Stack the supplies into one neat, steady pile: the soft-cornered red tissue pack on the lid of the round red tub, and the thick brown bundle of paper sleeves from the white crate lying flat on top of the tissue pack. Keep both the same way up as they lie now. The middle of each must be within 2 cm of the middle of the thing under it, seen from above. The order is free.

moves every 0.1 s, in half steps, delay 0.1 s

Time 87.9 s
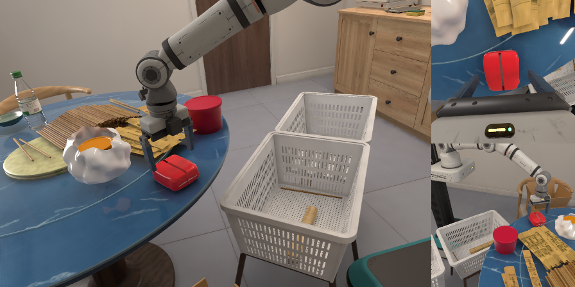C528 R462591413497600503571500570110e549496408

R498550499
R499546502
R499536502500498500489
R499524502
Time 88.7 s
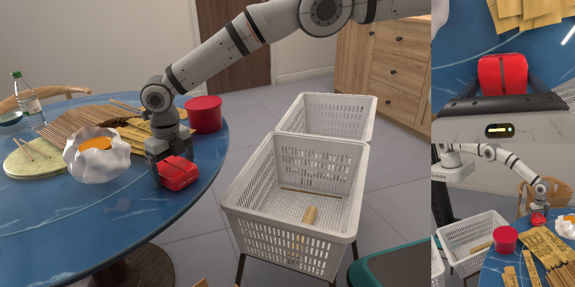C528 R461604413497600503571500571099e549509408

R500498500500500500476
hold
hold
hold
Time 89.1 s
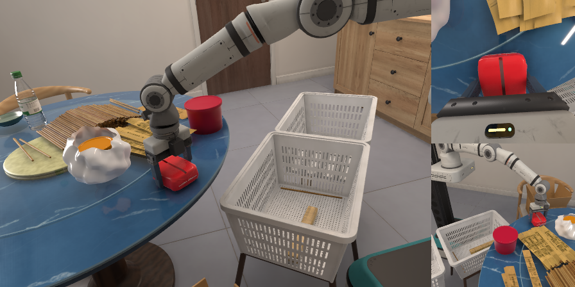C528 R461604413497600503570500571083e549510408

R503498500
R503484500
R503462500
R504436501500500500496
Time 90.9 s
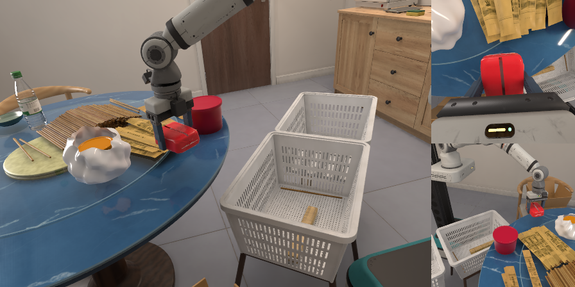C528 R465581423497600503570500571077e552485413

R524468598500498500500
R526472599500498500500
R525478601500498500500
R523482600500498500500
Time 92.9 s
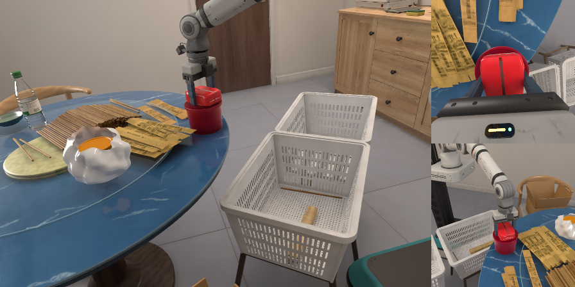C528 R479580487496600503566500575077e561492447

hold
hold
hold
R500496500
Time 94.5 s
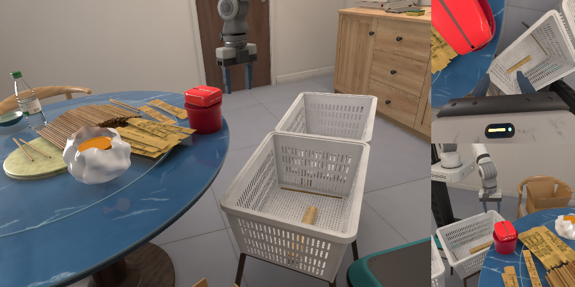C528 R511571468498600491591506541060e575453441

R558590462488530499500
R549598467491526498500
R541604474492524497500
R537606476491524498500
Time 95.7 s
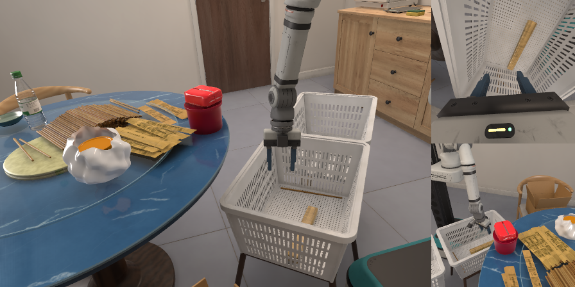C528 R538636452492597476599504486060e565486453

R533604478493524499500
R534604476493522499500
R535604479493522499500
R535606479493524499500
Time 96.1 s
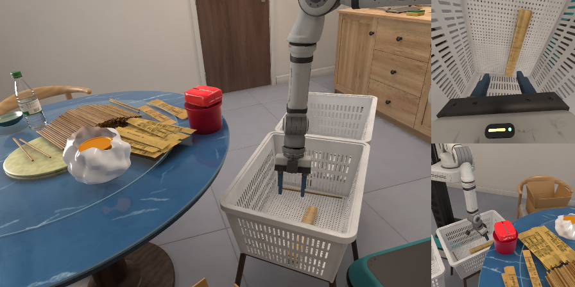C528 R546658447489595472595502469060e564507456

R532602479493524499500
R530594481494522501500
R524574486496516499500
R516552490497512500500
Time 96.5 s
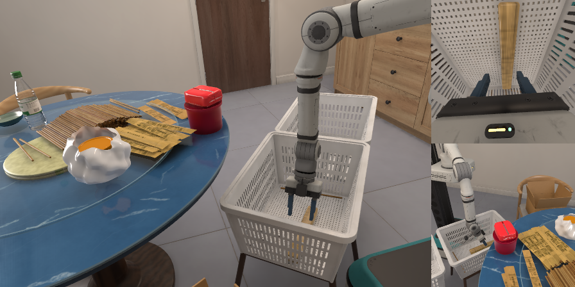C528 R553679443485594470589499454060e567528457

R507526495
R503508500500502500500
hold
hold
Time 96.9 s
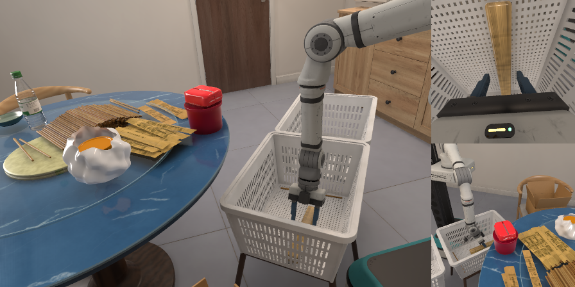C528 R554684442484594469587498451060e569535457

R499512494
R499526489
R497536485
R494534488500500500488
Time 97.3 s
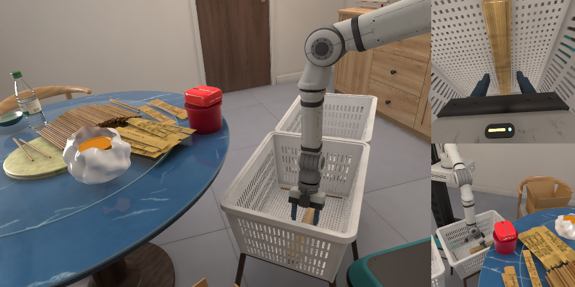C528 R554687441484594469587498451060e569538456

R495528491
R497520495
R497510498
hold
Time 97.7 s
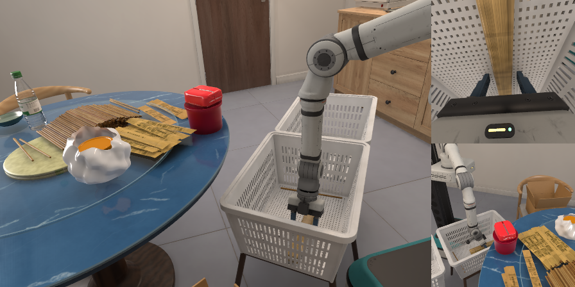C528 R553693439485594469587498451060e570544453

R500500500
R500500500500500500480
hold
hold
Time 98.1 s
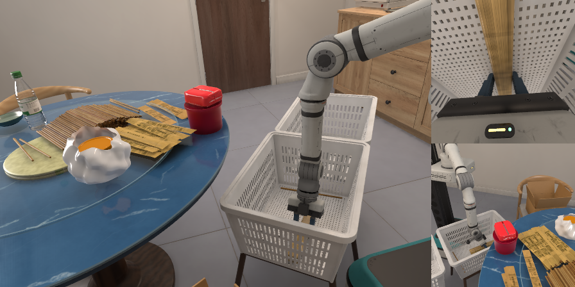C528 R553693439484594469587498451036e570545453

R500500500500500500493
R500496500
R500482500
R502464501
R504442498
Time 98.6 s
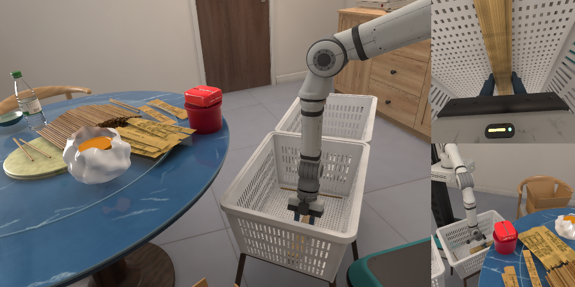C528 R553692439484594469587498451035e570543453

R508426496
R508432496
R508450496
R505474497
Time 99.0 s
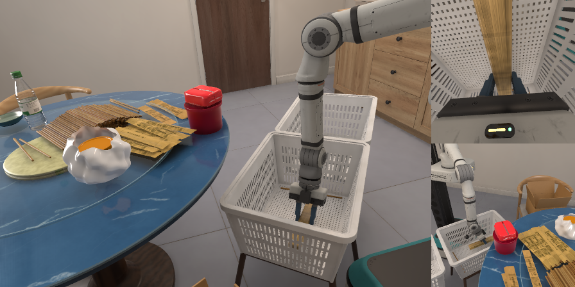C528 R554679438484594470587499451035e566530455

hold
hold
hold
R498482503
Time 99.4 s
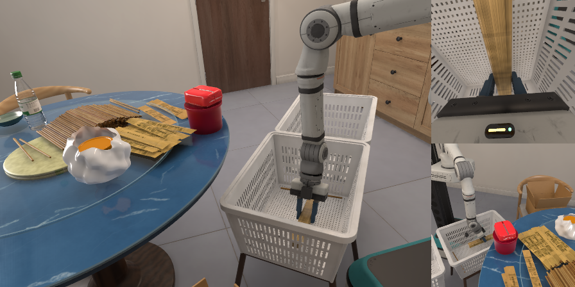C528 R555675438485594469587498451035e566527456

R493460505
R488432509500502500500
R484412510
R482396514
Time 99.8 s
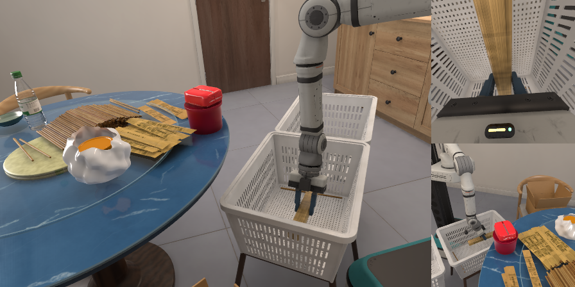C528 R553665439484594470587498450035e565519456

R482390514
R480390512500502500500
R481390511
R481390511
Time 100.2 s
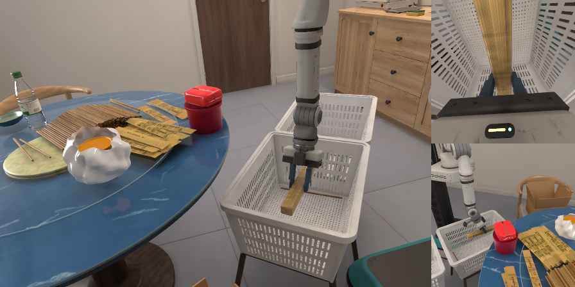C528 R549643442484594470586499449035e565497456

R482390514498502499500
R480392515
R478392515500502500500
R474394517500502500500
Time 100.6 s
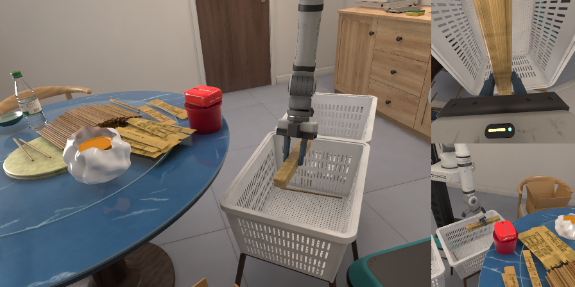C528 R545620445483594470586499448035e569475454

R470394519
R467396522500502500500
R465398526500504500500
R459402529
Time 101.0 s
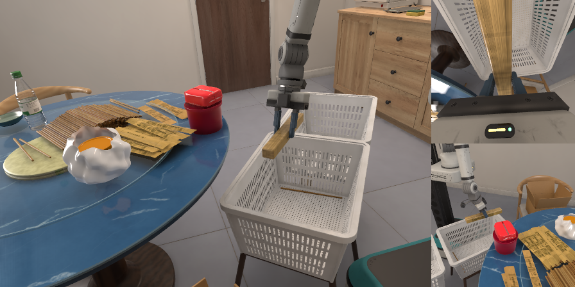C528 R538597449482594471585499447035e577457449

R453404534500504500500
R446408536500504500500
R441412540500506500500
R434420545500506500500
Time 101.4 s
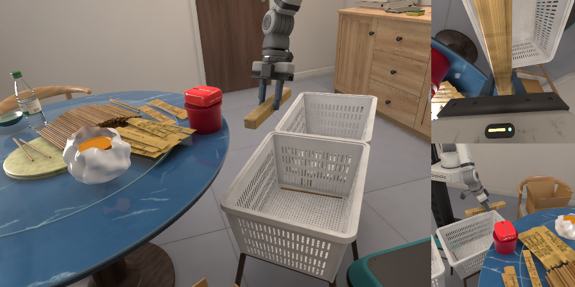C528 R527578456482594471583499444035e583446445

R429428548500506500500
R423438552502506501500
R417448554502506501500
R411460557500508500500
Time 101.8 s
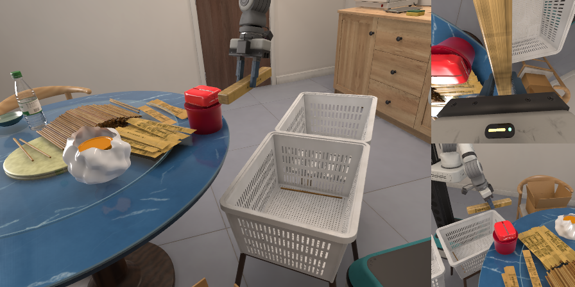C528 R512563466480594472581499441035e583446445

R409468561500508500500
R408480562502508501500
R409490561500508503500
R415512556500508503500
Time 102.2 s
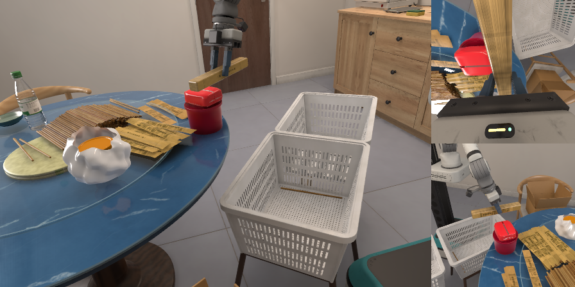C528 R492557478479594473577499437035e576458449

R429532548502506501500
R455544531
R479546514500502503500
R495538503
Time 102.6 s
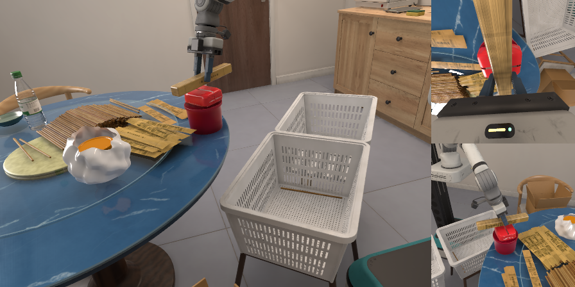C528 R480564486478594474575499434035e568479454

R499526502
R500514500
hold
R500502500500500500504
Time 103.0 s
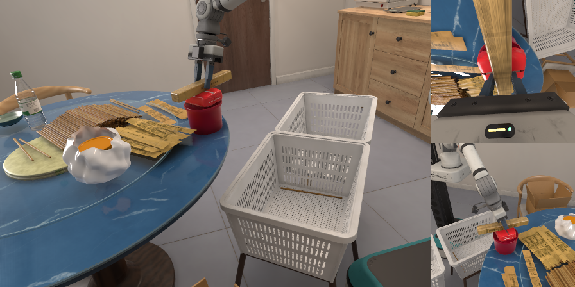C528 R479569486477594474575500434035e567483455

hold
hold
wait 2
R498504499500500500519
hold
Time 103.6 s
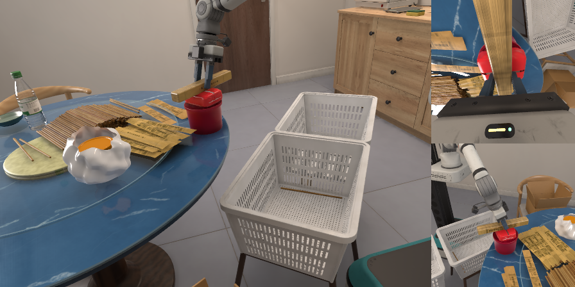C528 R479569486477594474575500434039e568483455

R500500500
hold
R502490501500500500540
R500476500500500500540
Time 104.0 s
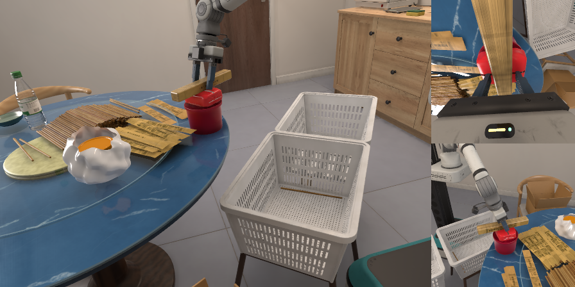C528 R479569486477594474575500434058e567483455

R502454501500500500540
R506432502500500500538
R508418506
R511414511
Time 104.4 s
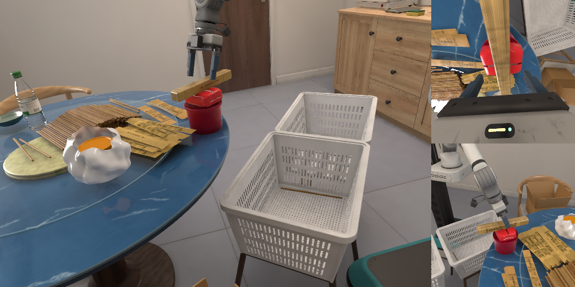C528 R480558487477594474575500434094e569478454

R512426514
R511446511
R508468506
hold
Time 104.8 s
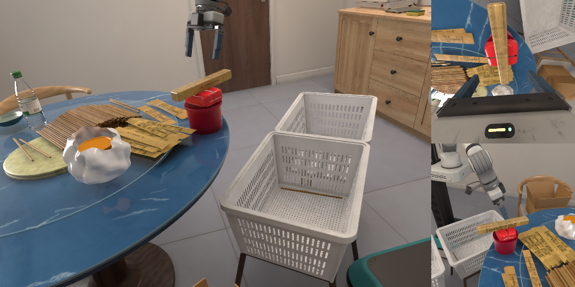C528 R482545489477594474575500434110e572471454

hold
hold
hold
hold
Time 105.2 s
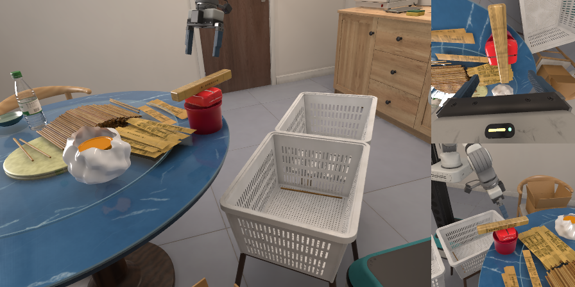C528 R482544489477594474575500434110e572471454

hold
hold
hold
hold
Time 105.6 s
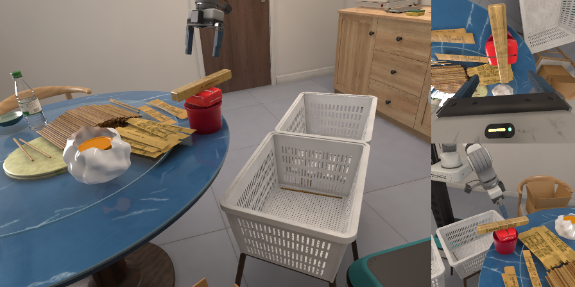C528 R482544489477594474575500434110e572471454

hold
hold
hold
hold
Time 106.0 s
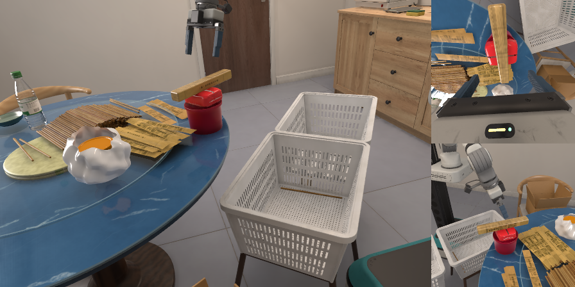C528 R482544489477594474575500434110e572471454

done
